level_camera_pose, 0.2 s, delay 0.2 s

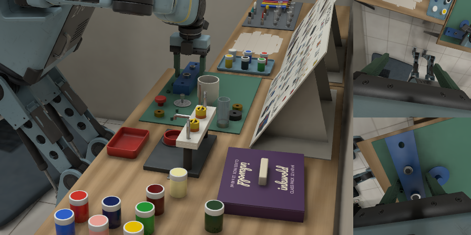R 42 672 1636, 0 100 0, 96 0 -28, 64. L 19 347 1951, 0 100 0, -26 0 -96, 110. Camera 703, 0 45 89, 100 -1 0
R511668659500600500596500472064 L505587738500600500474500404110

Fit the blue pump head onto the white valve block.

R511668659500600500596500472040 L505587738500600500474500403110
